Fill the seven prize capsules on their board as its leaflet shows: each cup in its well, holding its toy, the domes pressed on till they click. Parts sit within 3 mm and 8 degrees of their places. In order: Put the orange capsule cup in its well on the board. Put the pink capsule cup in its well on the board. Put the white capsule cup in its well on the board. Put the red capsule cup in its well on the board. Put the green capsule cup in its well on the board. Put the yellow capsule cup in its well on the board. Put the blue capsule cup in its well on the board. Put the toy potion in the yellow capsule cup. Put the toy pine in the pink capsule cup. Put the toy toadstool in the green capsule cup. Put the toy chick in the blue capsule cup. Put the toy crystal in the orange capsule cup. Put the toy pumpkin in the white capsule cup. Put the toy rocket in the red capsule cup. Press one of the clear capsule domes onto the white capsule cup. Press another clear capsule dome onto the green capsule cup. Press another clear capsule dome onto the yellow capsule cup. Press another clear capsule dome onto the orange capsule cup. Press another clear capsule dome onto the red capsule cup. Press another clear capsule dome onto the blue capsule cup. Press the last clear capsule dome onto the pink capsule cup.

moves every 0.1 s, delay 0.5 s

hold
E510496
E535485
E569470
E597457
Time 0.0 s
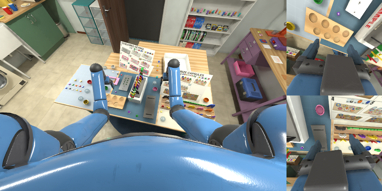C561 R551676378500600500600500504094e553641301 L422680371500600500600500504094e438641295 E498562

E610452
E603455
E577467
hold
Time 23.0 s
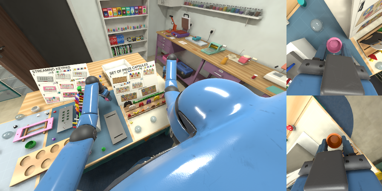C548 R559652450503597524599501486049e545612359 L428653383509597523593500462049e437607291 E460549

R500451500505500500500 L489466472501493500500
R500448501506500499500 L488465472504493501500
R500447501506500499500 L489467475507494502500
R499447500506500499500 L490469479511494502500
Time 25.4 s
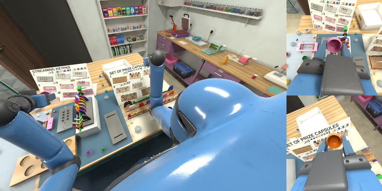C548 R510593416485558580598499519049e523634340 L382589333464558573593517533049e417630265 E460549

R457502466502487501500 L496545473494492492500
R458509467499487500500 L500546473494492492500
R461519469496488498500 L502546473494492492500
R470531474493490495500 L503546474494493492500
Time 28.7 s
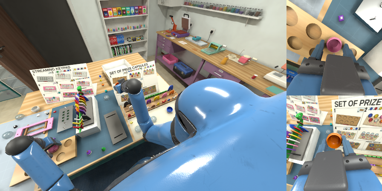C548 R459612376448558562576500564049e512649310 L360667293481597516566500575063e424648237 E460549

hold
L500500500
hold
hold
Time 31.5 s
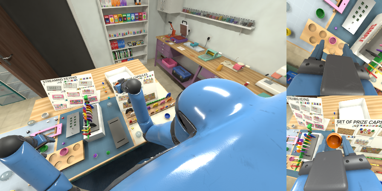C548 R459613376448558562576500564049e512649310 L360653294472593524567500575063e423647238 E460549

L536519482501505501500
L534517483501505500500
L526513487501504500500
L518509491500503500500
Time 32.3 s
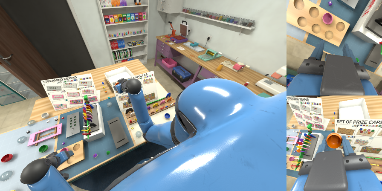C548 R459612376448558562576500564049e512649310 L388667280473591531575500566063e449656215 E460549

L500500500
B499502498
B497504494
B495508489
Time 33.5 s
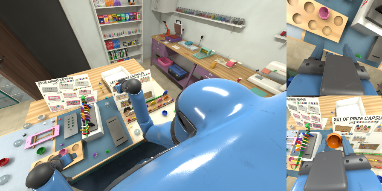C548 R459612376448558562576500564049e512649311 L391669278473591531576500565063e454656210 E460549

B480534454
B478536451
B477538449
B477540446
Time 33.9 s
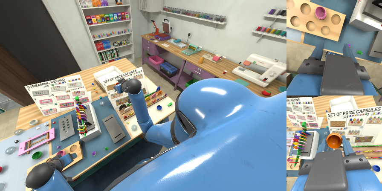C549 R459613376448558562576500564049e511649311 L391669278473591531576500565063e455656210 E460549

B476542443
B475544441
B474545440
B473546438
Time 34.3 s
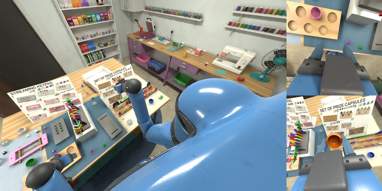C548 R459612376448558562576500564049e511649312 L391669278473591531576500565063e455656211 E460549

B472547437
B472548436
B472548435
B472549435
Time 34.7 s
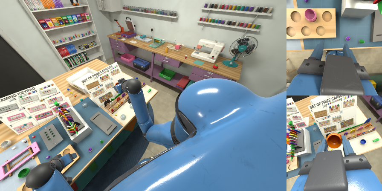C548 R458612376448558562576500564049e511649313 L391669278473591531576500565063e455656211 E460549

B472549435
B473548435
B473548436
B473547437
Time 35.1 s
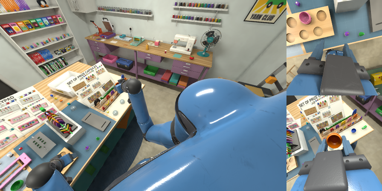C548 R458612376448558562576500564049e511649313 L391669278473591531576500565063e455656211 E460549

B473546438
B474544440
B475543442
B476542444
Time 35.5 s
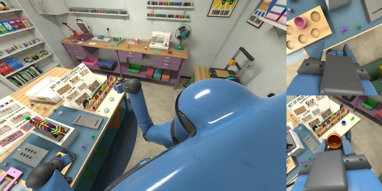C548 R459612376448558562576500564049e512649310 L391669278473591531576500565063e454656210 E460549

B476540446
B477538449
B479536452
B480534454
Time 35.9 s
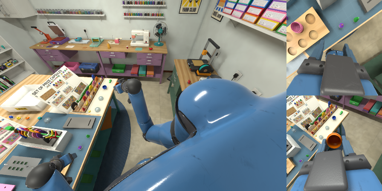C548 R458612376448558562576500564049e511649313 L391669278473591531576500565063e455656211 E460549

B481531457
B482528461
B484526465
B486523469
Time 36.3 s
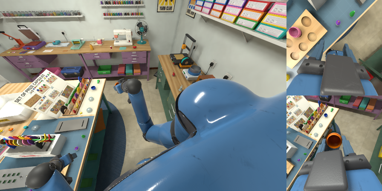C548 R459612376448558562576500564049e511649313 L391669278473591531576500565063e455656211 E460549

B488520473
B490517477
B491514481
B493510486
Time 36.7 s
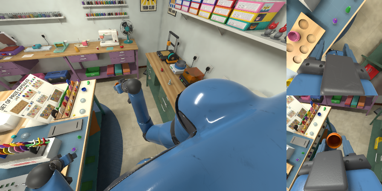C548 R459612376448558562576500564049e512649312 L391669278473591531576500565063e455656211 E460549

B495507490
B497504494
hold
hold
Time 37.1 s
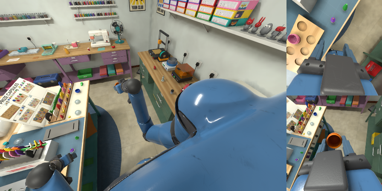C548 R459612376448558562576500564049e512649311 L391669278473591531576500565063e454656211 E460549

L489499496500496500500
L475498491500491500500
L463497485500487500500
L456496482500485501503
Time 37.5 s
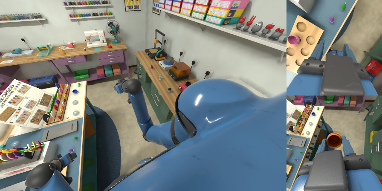C548 R459612376448558562576500564049e512649310 L391669278473591531576500565063e454656210 E460549

L452496481500484501500
L450496481500484501500
L450496481500485501500
L450495480500485501500
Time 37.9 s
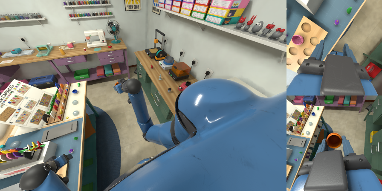C548 R459612376448558562576500564049e512649310 L384668275471591529570500571063e452656211 E460549

L450495480500486501500
L450495480500487501503
L451496479500488501500
L452496477500488501500
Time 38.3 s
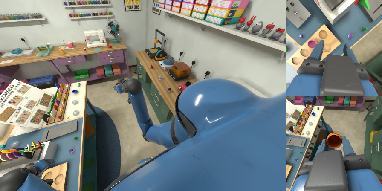C548 R459612376448558562576500564049e512649310 L363667267464591521551500586066e443656218 E460549

L454495473500487501500
L457495470499487502500
L460495466499488502500
L464496461500488501503
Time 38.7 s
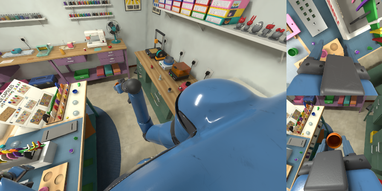C548 R459612376448558562576500564049e512649310 L341665258460591514533500595069e429653222 E460549

L467496457500487501500
L471496456500487501504
L473496455500487502500
L474496453500487502505
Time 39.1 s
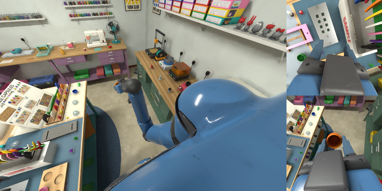C548 R459612376448558562576500564049e512649310 L321663246457590505514501599069e416648223 E460549

L475496453500488501500
L476496453499488501500
L475496453499488501500
L475496453500489501500
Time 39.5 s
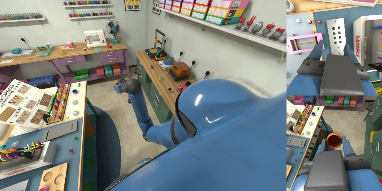C548 R459612376448558562576500564049e512649310 L309662229456590498497501600069e406643219 E460549

L475496453500489501500
L476496454499490501500
L476496454499490501500
L476496454500490502500
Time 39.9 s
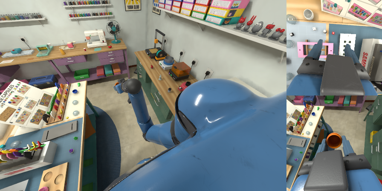C548 R459612376448558562576500564049e512649310 L296660206456589489476501597074e397638213 E460549

L477496456500491502500
L479497460499492501500
L483497468499493501500
L487497477500495501500
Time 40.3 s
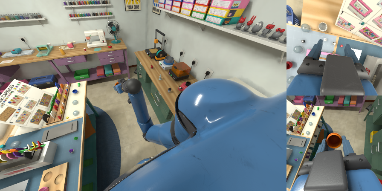C548 R459612376448558562576500564049e512649310 L285659185458589481461501592074e388629206 E460549

L493498488
hold
L500500500
hold
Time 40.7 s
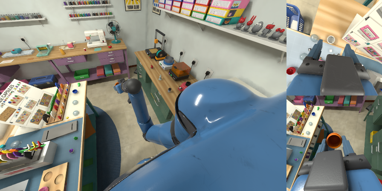C548 R459612376448558562576500564049e512649310 L276658166460588475449500586074e378617198 E460549

hold
hold
R500504500e500504500 L500503500e500504500
R500511500e500511500 L500510500e500511500
R500518500e500518500 L500518500e500518500
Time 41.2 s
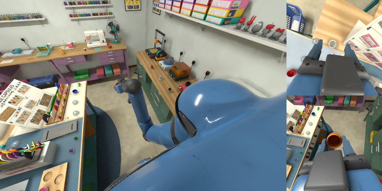C548 R459612376448558562576500564049e512649310 L273657162460588474446500584074e375610194 E460549

R500523500e502522498 L500523500e500521500
R500526500e503523496 L500526500e500521500
R500522500e502522498 L500523500e500521500
R501520500e500521500 L500520500e500520500
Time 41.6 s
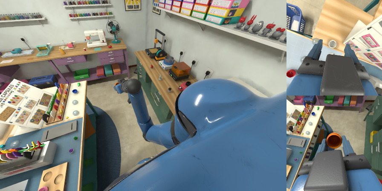C548 R458613376448558562576500564049e512648310 L273658162460588474446500584074e374609194 E460549

R501520500e500521500 L500520500e500521500
R500521500e500521500 L500520500e500521500
R500520500e500521500 L500520500e500521500
R500520500e500520500 L500520500e500521500
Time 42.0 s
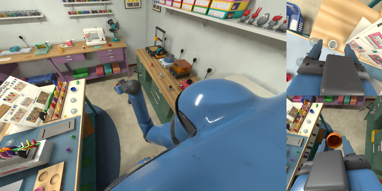C548 R459614376448558562576500564049e513648309 L273659162460588474446500584074e375609194 E460549

R500517500e498519502 L501517500e500521500
R501511499e496515506 L501511500e500518500
hold
R500500500
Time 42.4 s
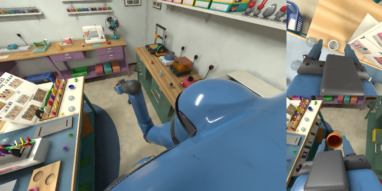C548 R459614376448558562576500564049e513650309 L273659162460588474446500584074e374610194 E460549

hold
hold
hold
L502510502500500500493
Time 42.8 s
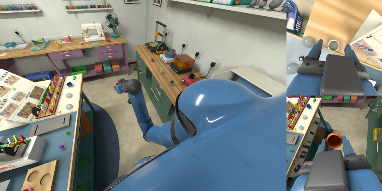C548 R459612376448558562576500564049e513648310 L273657162460588474446500584074e375609194 E460549

L503519504500500500492
L503522503
L502520502
L501518501
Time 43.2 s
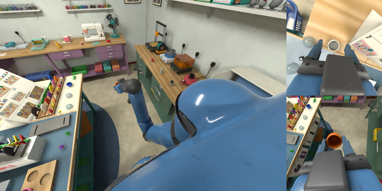C548 R458612376448558562576500564049e512649310 L273657162460588474446500584074e374610194 E460549

L500515500
L500509500
hold
hold
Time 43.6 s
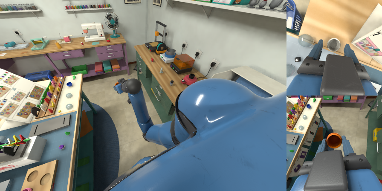C548 R459612376448558562576500564049e512649310 L274665163460588474446500584066e376612195 E460549

L500499500500500500481
hold
hold
hold
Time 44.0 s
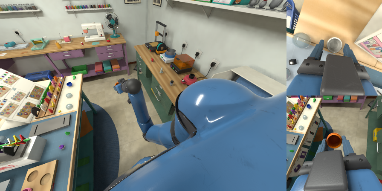C548 R459612376448558562576500564049e512649310 L274671163460588474446500584066e376612195 E460549

hold
hold
L500498500
L500490500
L500479500
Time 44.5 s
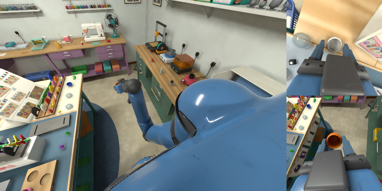C548 R459612376448558562576500564049e512649310 L274670163460588474446500584055e375612195 E460549

L501466500
L501458500
L500463500
L500473500
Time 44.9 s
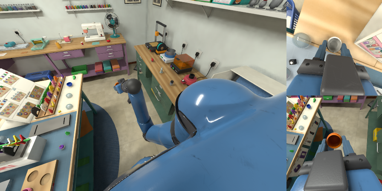C548 R459612376448558562576500564049e512649310 L274670163460588474446500584048e376612195 E460549

L500486500
hold
hold
hold
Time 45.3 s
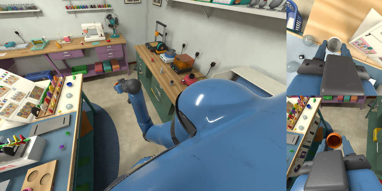C548 R458612376448558562577500564049e512649310 L274655163459588474446500584048e376612195 E460549

hold
R501496500e500496500 L501495499e500497500
R501489500e500489500 L501489499e500490500
R500481500e500482501 L500482500e500483500
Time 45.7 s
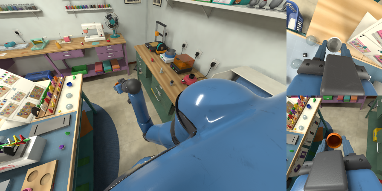C548 R459612376448558562576500564049e512649310 L274650163460588474446500584048e375610195 E460549

R500476500e498478503 L500476500e500479500
R501475500e497477504 L500474500e499479500
R501478500e499479502 L500477500e500480500
R500480500e500480500 L500480500e500481500
R500481500e501481499 L500481500e500481500
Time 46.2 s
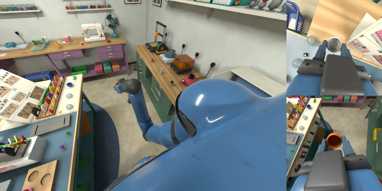C548 R459612376448558562576500564049e512649310 L274649163460588474446500584048e375611195 E460549

R500480500e500480500 L500481500e500481500
R500480500e500480500 L501480500e500481500
R500480500e500480500 L501479500e500481500
R500481500e501481499 L500481500e500481500
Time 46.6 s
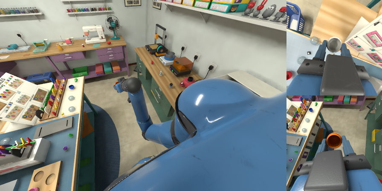C548 R459611376448558562576500564049e511648311 L274648163460588474446500584048e375610195 E460549

R500486500e504483495 L500486500e501482500
R500493500e505490494 L500493500e501488500
hold
hold
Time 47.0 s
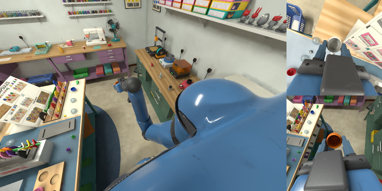C548 R459611376448558562576500564049e511648312 L274648163460588474446500584048e375610195 E460549

R500499500 L500499500
hold
hold
B500499504
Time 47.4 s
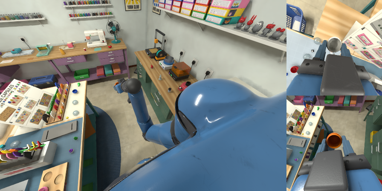C548 R458612376448558562576500564049e512649310 L274649163460588474446500584048e375610195 E460549

B501497515
B503495528
B504493539
R500500500 B505491549
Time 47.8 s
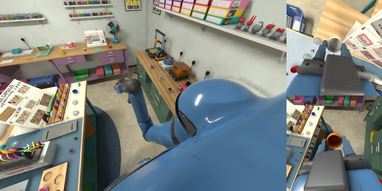C548 R459612376448558562576500564049e512649310 L274650163460588474446500584048e375611195 E460549

B506490559
B507489566
B508487571
B508486575
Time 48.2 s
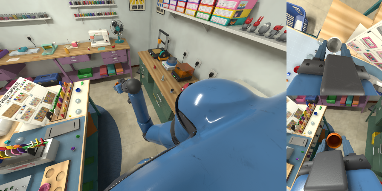C548 R458612376448558562576500564049e512649310 L274649163460588474446500584048e375611195 E460549

B508487576
B508487574
B507487570
B506489565
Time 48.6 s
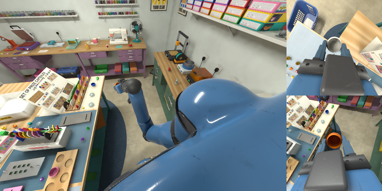C548 R459612376448558562576500564049e512649310 L274649163460588474446500584048e375611195 E460549

B506490558
B505491549
B504493537
B503496525
